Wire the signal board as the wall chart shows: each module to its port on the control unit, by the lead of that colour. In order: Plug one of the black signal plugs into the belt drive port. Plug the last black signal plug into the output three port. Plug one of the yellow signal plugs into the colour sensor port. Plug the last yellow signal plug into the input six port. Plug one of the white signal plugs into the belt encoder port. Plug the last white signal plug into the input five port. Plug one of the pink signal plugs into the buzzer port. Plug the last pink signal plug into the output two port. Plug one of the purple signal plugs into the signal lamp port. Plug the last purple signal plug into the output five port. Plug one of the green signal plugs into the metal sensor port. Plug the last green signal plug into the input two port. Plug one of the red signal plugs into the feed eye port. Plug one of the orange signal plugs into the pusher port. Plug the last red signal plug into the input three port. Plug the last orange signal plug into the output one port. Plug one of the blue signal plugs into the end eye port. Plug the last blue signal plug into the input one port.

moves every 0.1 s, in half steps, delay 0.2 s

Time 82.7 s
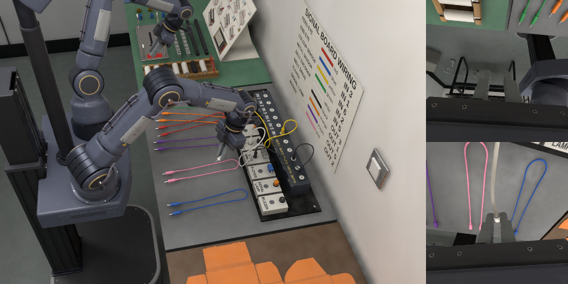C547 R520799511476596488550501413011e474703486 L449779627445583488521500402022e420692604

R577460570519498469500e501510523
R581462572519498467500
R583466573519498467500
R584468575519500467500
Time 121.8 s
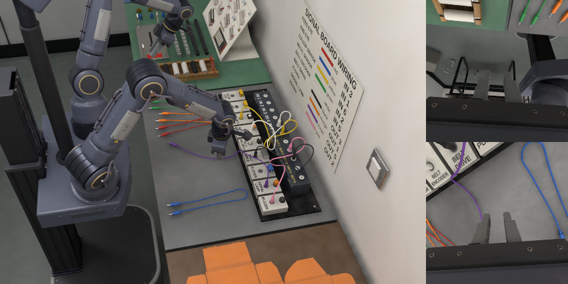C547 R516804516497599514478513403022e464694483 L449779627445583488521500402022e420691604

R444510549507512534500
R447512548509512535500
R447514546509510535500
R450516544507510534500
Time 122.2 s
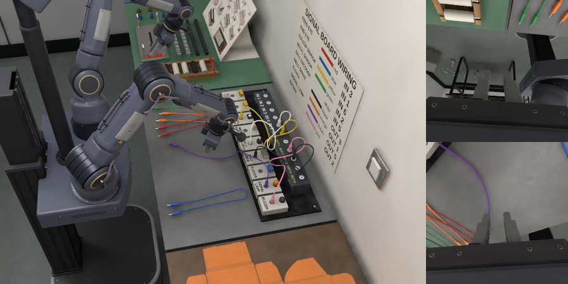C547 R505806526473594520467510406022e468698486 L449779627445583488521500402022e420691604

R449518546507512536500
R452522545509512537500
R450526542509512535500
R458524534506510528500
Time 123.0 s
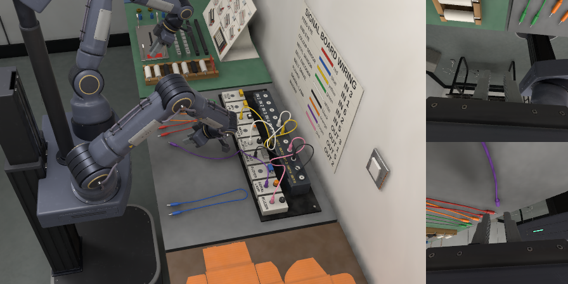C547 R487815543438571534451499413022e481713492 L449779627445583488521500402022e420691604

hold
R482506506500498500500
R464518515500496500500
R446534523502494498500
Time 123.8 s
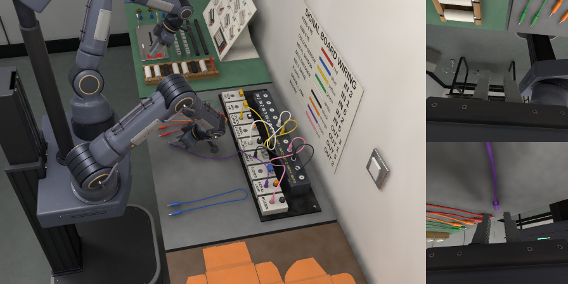C547 R475824549437571532454500411022e482717496 L449779627445583488521500402022e420691604

R496514499
R500504498
hold
hold
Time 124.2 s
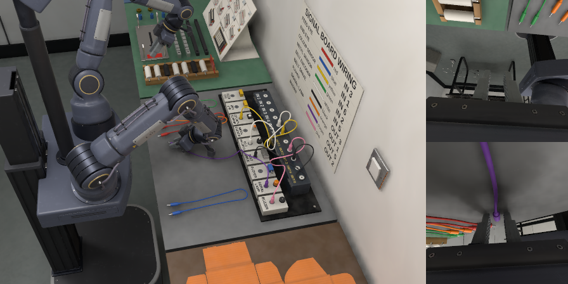C547 R473829550437571533454500411022e484721499 L449779627445583488521500402022e420691604

R498498498500500500478
hold
hold
hold
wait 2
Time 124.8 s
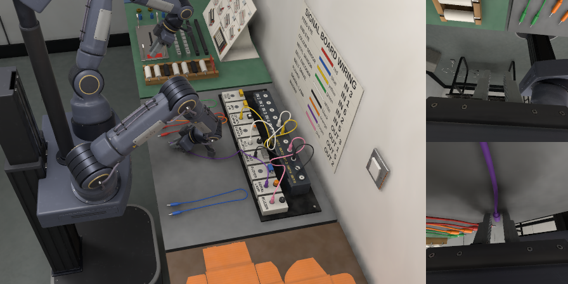C547 R474829550437571532454500411011e484721499 L449779627445583488521500402022e420691604

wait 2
R511478496500498492500
R528456494497496485500
R552436487497492477500
R570428478496490472500
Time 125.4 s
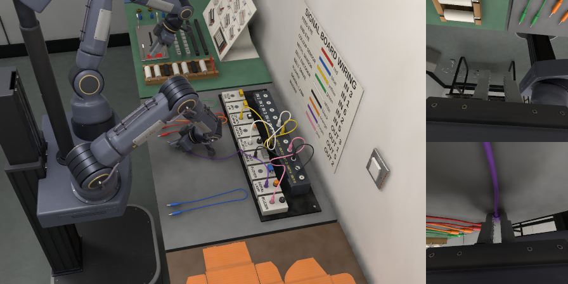C547 R475826550440573532455502411011e481717498 L449779627445583488521500402022e420691604

R582430471494490470500
R587438467494490470500e467462491
R594442463495490466500
R594446461495490466500
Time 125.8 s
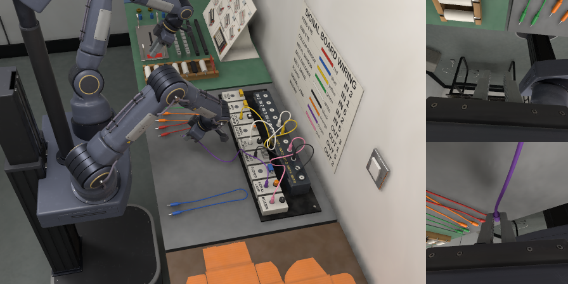C547 R489814546451583526461506408011e475708495 L449779627445583488521500402022e420691604

R599448458495490466500
R600450454493490466500
R602454452493490464500
R604456453493490464500
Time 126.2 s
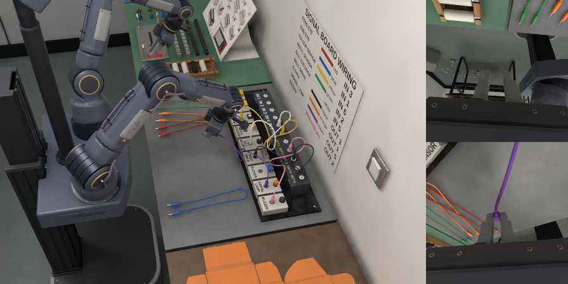C547 R509802538472594520470511405011e471702492 L449779627445583488521500402022e420692604

R602460452495490464500
R600462452495490466500
R603462450493490464500
R605466449493488464500
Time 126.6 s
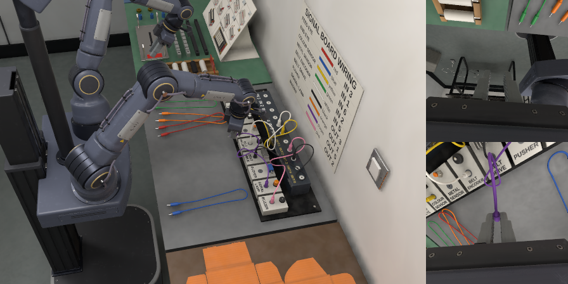C547 R535791527498599514482514403011e471701489 L449779627445583488521500402022e420692604

R607470447494488462500
R605474447494490462500
R606478445496490462500
R606486445496490462500
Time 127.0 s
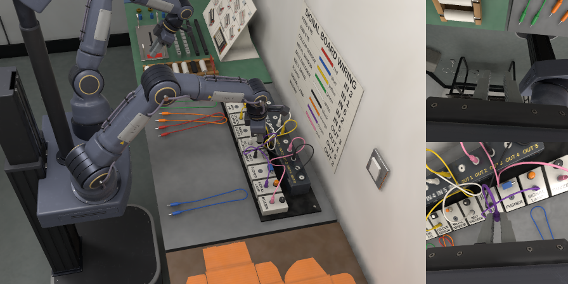C547 R555785518520597510493512401011e473702486 L449779627445583488521500402022e420692604

R604502446494490462500
R599520448493488464500
R575546457495488466500
R548570467495490466500
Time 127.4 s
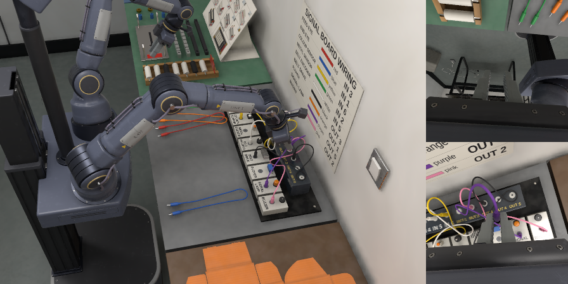C547 R578783506546589509503508400011e479707483 L449779627445583488521500402022e420691604

R520580482496492471500
R502574492497494477500
R492554498499496484500
R492532498500498490500
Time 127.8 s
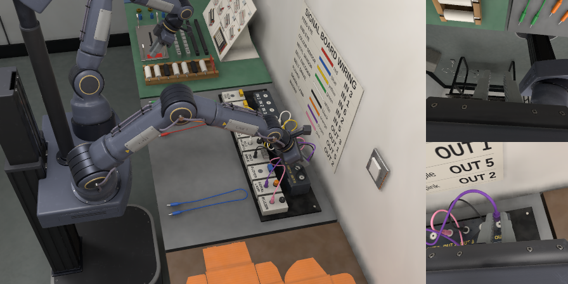C547 R590796499564576510512502401011e485713480 L449779627445583488521500402022e420691604

R494514499
hold
hold
hold
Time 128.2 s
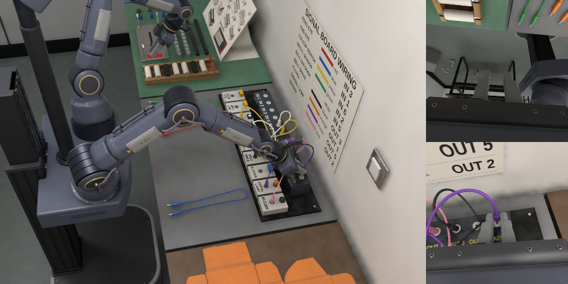C547 R590804499570570511515500401011e486716482 L449779627445583488521500402022e420691604

hold
R498510500
R500518500
R500522500
R498516500
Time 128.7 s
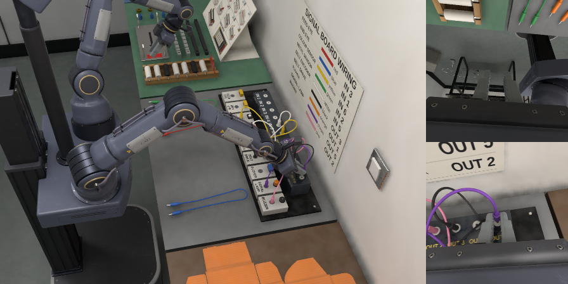C547 R589806499570571511515501401011e486716482 L449779627445583488521500402022e420691604

R496510499
hold
R498502500
hold
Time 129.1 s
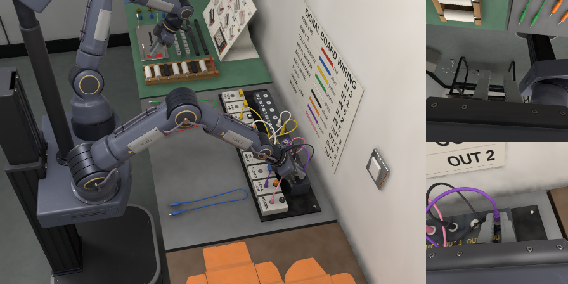C547 R590808499570570511514500401011e488718483 L449779627445583488521500402022e420691604

R498502500
R498510500
R498518500
R498522500
R498522500
R498522498
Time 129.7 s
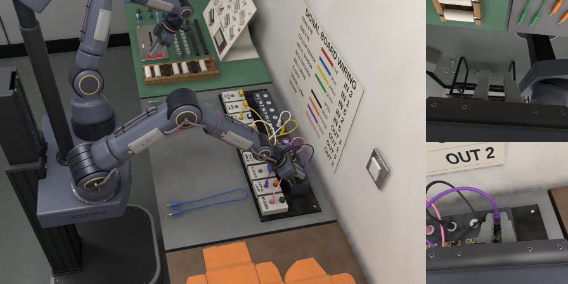C547 R590810499571570511514500401011e488719483 L449779627445583488521500402022e420692604

R498512498
R498506498
R498498500
hold
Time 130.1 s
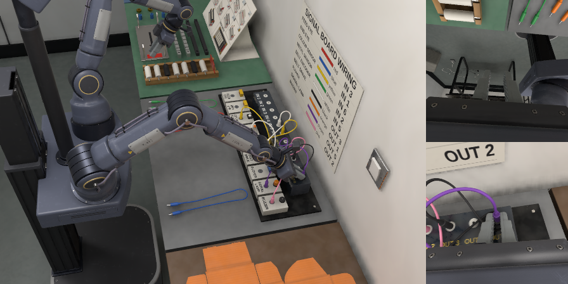C547 R590811499571569511514501401011e489720483 L449779627445583488521500402022e420692604

R496496499
hold
hold
R496496499500500500514
R496496499500500500511
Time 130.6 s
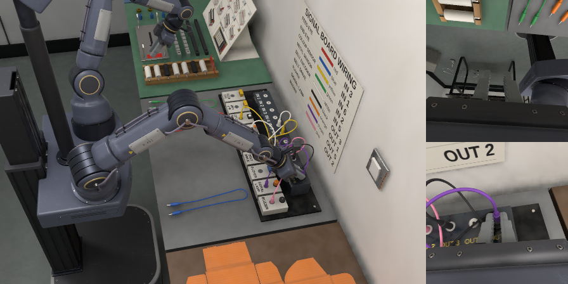C547 R590811499570570511514500401011e488720483 L449779627445583488521500402022e420692604

hold
hold
R498500498
hold
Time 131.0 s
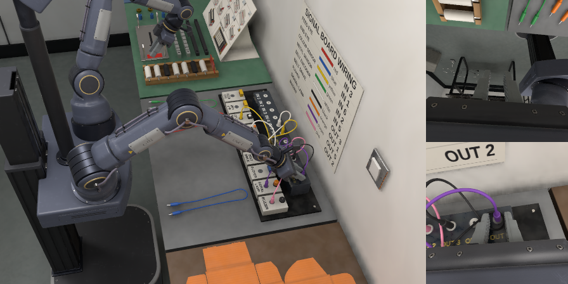C547 R589810499570570510514500401023e488719483 L449779627445583488521500402022e420691604

R491492494499500504500 L506506491500500502500
R473476490498498510500 L516520481499502504500
R451460479496498518500 L532540466499506506500
R428446462497500526500 L545558450500506508500
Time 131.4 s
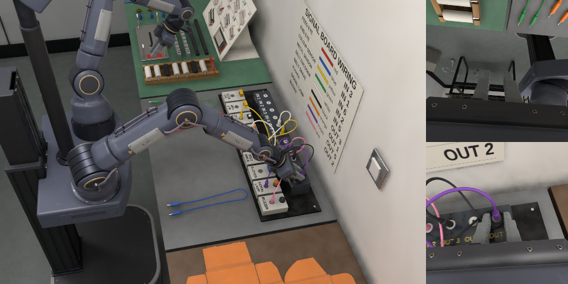C547 R588810499569572510515500401022e488719483 L450780626444582488521500402022e421692604

R419444448495500532500 L551570441500508510500
R415446439493498533500 L550574439497508512500
R416454435493498533500 L543576442497508512500
R413456428494498536500 L535584442498508510500
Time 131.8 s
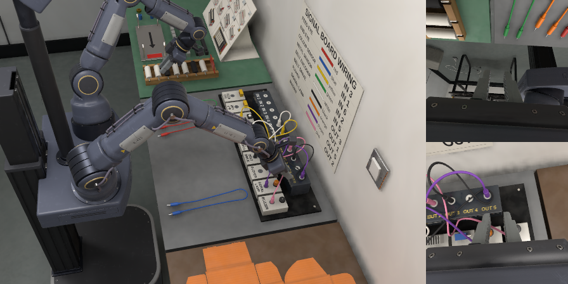C547 R574799490554584508515500401022e480706475 L460793616438578491516500401022e434698604

R416462423494498536500e463468461 L519580451498506510500
R417464419494500536500 L502570464498506508500
R418466423493500533500 L492548480499504504500
R419468419493498533500 L492522490
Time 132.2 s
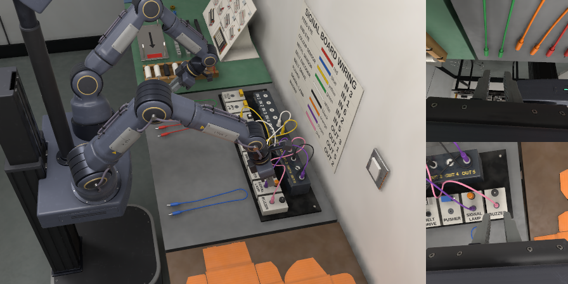C547 R556790475531595505517499401022e470696465 L466811604431572493510500401022e452711603

R418468415492498535500 L495504497500500500500
R419470411494500536500 L498498500
R421472411494500536500
R421474409492498535500
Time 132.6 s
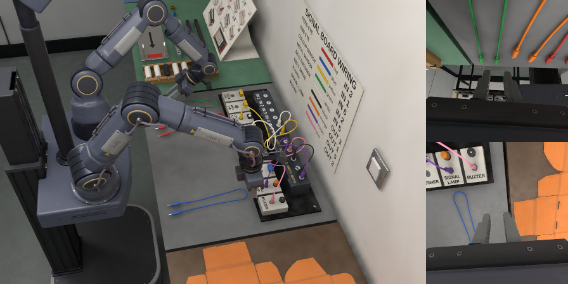C547 R539783458507600500519499402022e463692458 L465815602429570493509500400022e455714602

R421474409492498535500
R421476409492500535500
R422476408492500535500
R425478410492498535500
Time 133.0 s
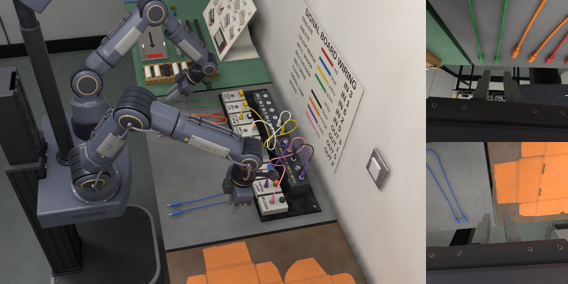C547 R520777436479598495520499402022e460691451 L465815602429571493509500400022e455714602

R424478408492498535500
R424480408492498535500
R430482415493500531500
R450486438495500523500
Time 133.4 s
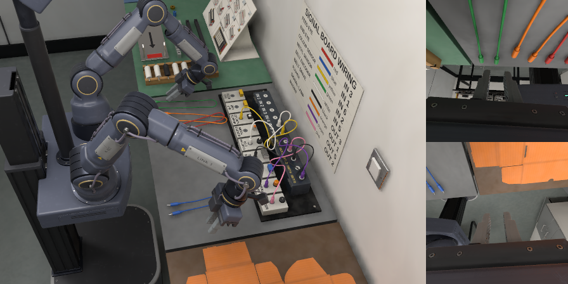C547 R506773419458590490521499402022e461692448 L465815602430571493509500400022e455714602

R469490463497500514500
R485494483
R495498497500500502500
hold
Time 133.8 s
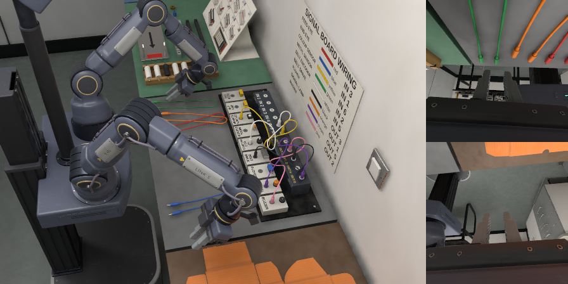C547 R497771407445583488521500402022e463694445 L465815602430571493509500400022e455714602

hold
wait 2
R497498503 L498500502
hold
hold
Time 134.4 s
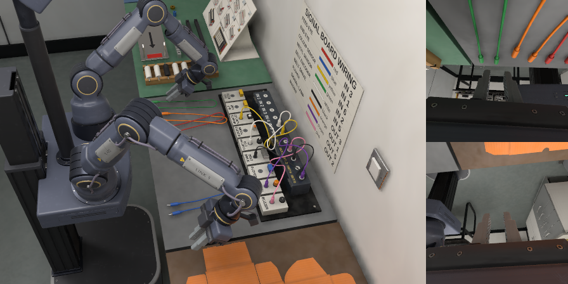C547 R497771407445582488521500402022e463694445 L465815602430571493509500400022e455714602

hold
L480508500
L460518497500502500500
L442536496
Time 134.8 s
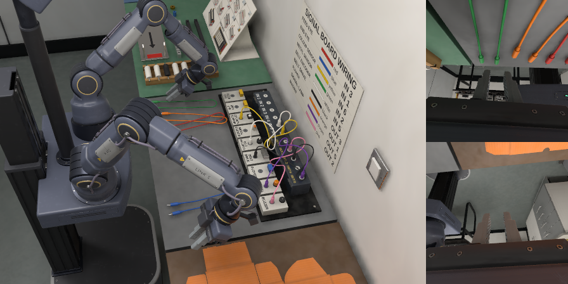C547 R497771407445582488521500402022e463694445 L465816603430571493509500400022e455714603

L435550496500502500500
L451550498
L474542498
L490528498
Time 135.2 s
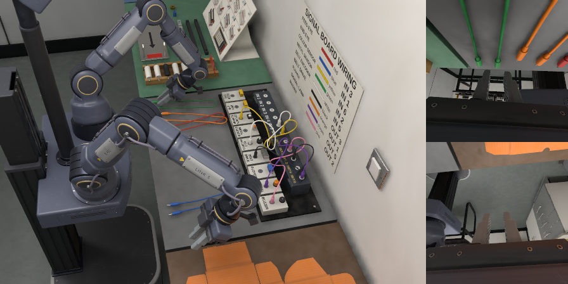C547 R497771407445582488521500402022e463694445 L454823602429570494508500400022e455715604

L496514499
hold
L498504502
hold
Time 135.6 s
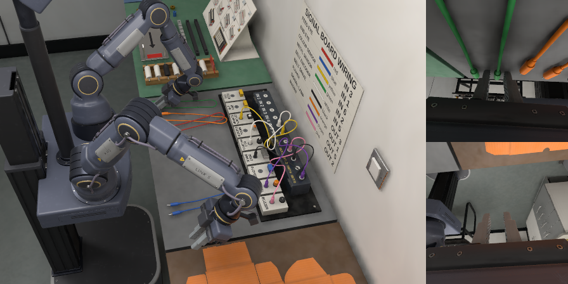C547 R497771407445582488521500402022e463694445 L451829601429570495508500400022e457718605

hold
L498502502500500498500
L498500502500500498478
L498498502
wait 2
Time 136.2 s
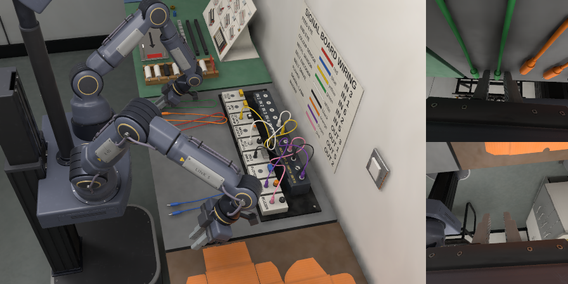C547 R497771407445582488521500402022e463694445 L451829602429571495508500400022e456718605

hold
hold
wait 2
L504482499500502492500
L513462497499504484500
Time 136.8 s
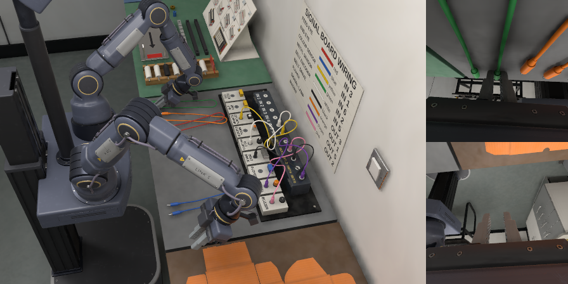C547 R497771407445582488521500402022e463694445 L451829602430571495508500400010e456718605

L527442489497506475500
L538436484497508469500
L550438478495512466500
L559444474495514466500
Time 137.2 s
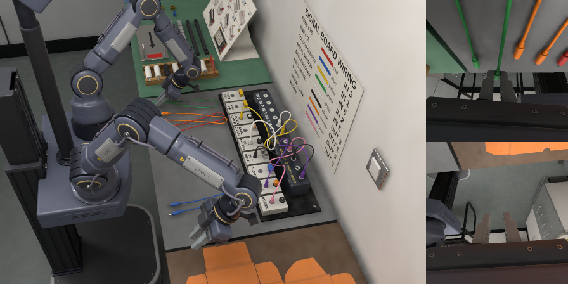C547 R497771407445582488521500402022e463694445 L455820600440580496504498400010e450709604

L564452471495514466500
L566462467495516466500
L569468466493518466500
L569470466493518468500
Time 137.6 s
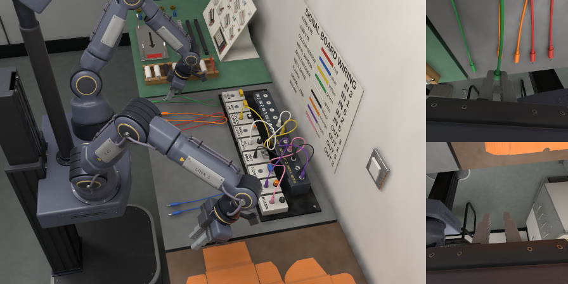C547 R497771407445582488521500402022e463694445 L468809594462592498493495400010e438698600

L569474466493518468500
L571480464491518467500
L569484466490518469500
L568486468490518469500
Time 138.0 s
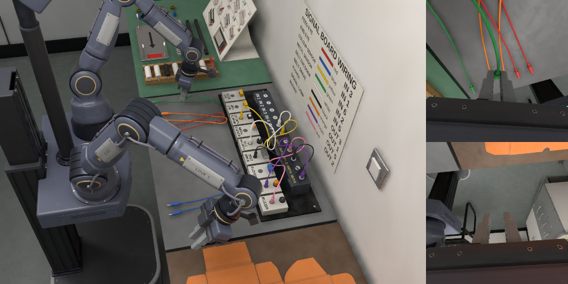C547 R497771407445582488521500402022e463694445 L484803587485599497478494403010e434695598

L571488466490518469500
L575490467489516467500
L577494465487514466500
L581496466487510466500
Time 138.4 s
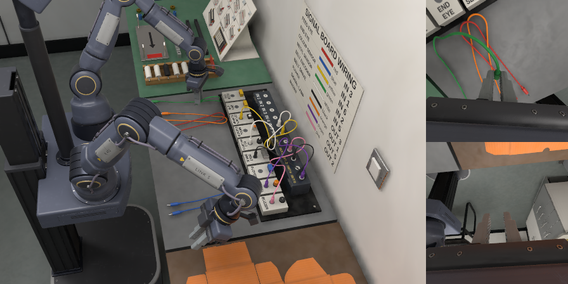C547 R497771407445582488521500402022e463694445 L500801579506599490463493407010e434695599

L585500465487506465500
L585504465487500465500
L582512469487494465500
L580516470487490465500
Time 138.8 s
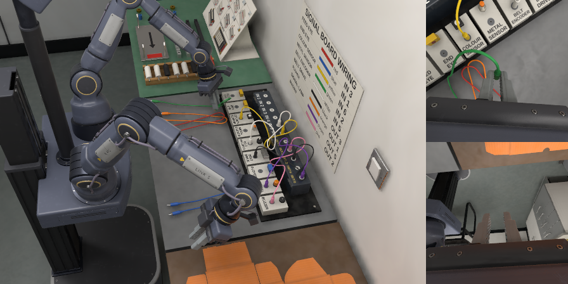C547 R497771407445582488521500402022e463694445 L518800572530593480456495410010e438698601

L573522475491484467500
L566528477492480470500
L553534483494480472500
L541536490495482476500
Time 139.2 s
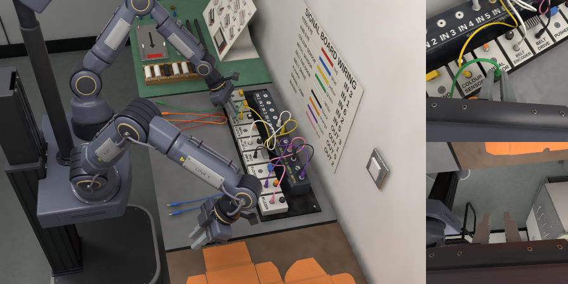C547 R497771407445582488521500402022e463694445 L535805566553581477463498407010e447704599

L525528497497486483500
L512520501500490490500
hold
L500500502
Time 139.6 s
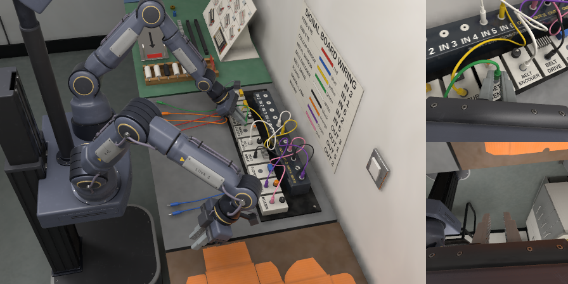C547 R497771407445582488521500402022e463694445 L543811563567572481474500404010e456708589

hold
L498500502
hold
hold
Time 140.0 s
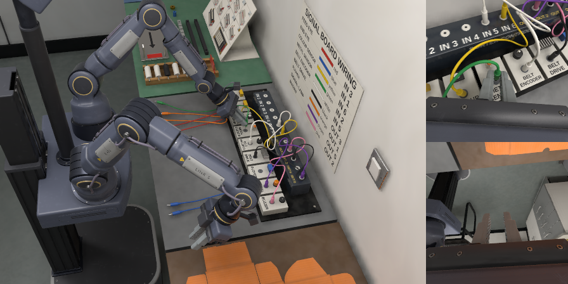C547 R497771407445582488521500402022e463694445 L544812564568571483475500403010e457708587

hold
hold
L498500502498500498500
hold
L498498502
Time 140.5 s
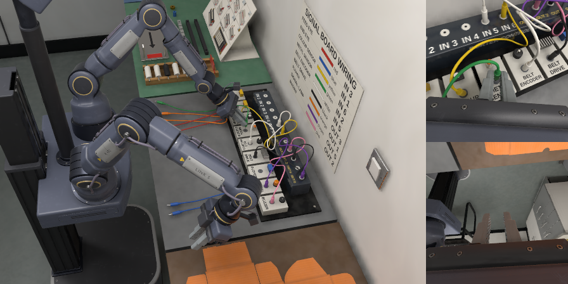C547 R497771407445582488521500402022e463694445 L544812564568571483475500403010e457708586

hold
L498502500
L500510500
L500516500
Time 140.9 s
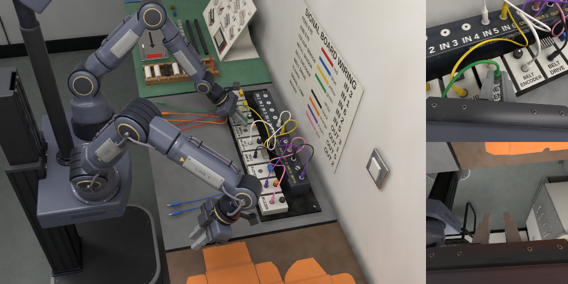C547 R497771407445582488521500402022e463694445 L543812564569570482475500403010e457708587

L498518502
L498514502
hold
hold
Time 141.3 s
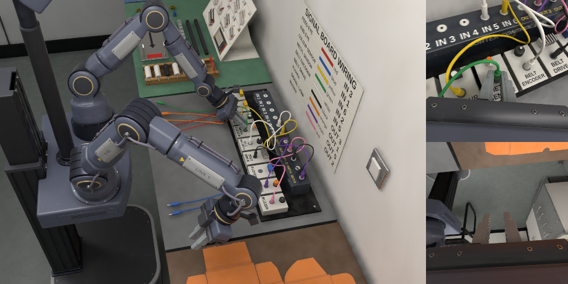C547 R497771407445582488521500402022e463694445 L544816564569570482475500403010e459710587

hold
L498510502
L498518502
L498522502
L498520502
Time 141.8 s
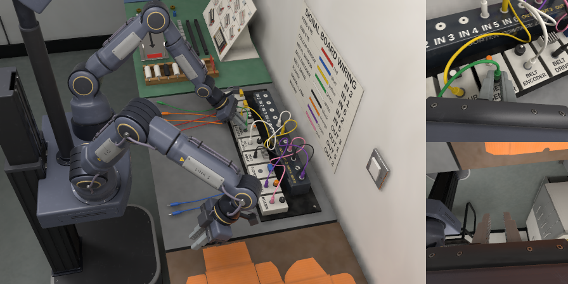C547 R497771407445582488521500402022e463694445 L544817564569570482475500403010e460711587

L498520502502500502500
L498510502
L498504502
L498496502
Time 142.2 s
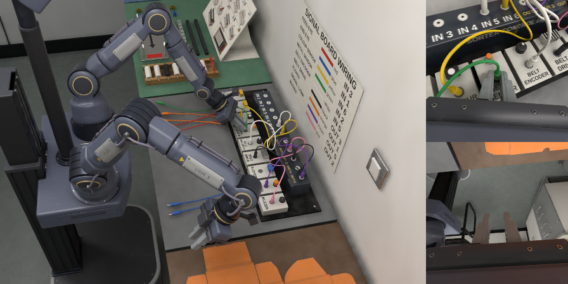C547 R497771407445583488521500402022e463694445 L544819564570569482475500403010e461713587

R498498502
hold
hold
L498496502500500500515
L498496502500500500512
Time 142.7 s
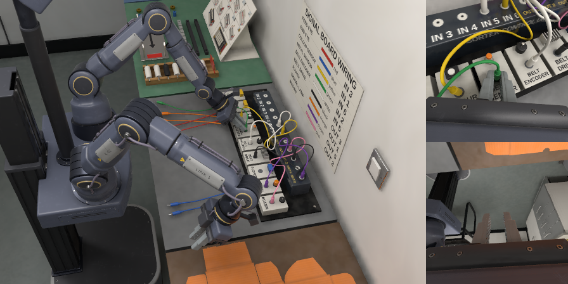C547 R497771407445582488521500402022e463694445 L544819564568571482475500403010e461712586

hold
hold
hold
hold
L491494502501500504500
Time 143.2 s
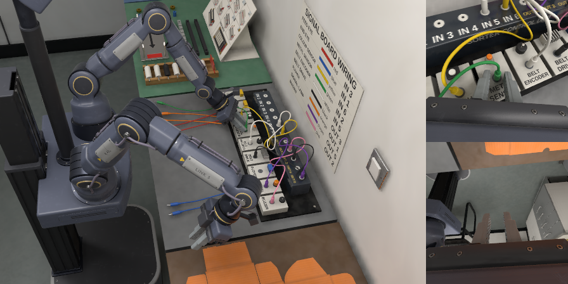C547 R497771407445582488521500402022e463694445 L544818564569571482475500403022e461712587

L480484506504500511500
L465470511506502520500
L447460517510502531500
L437458525511502535500
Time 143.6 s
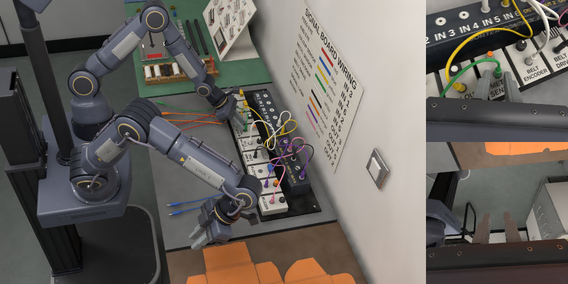C547 R497771407445582488521500402022e463694445 L540815565562576484474501403022e457708587

L434462529512502537500
L434470531512502537500
L432476532512502537500e471482510
L431480536512502537500e477488511
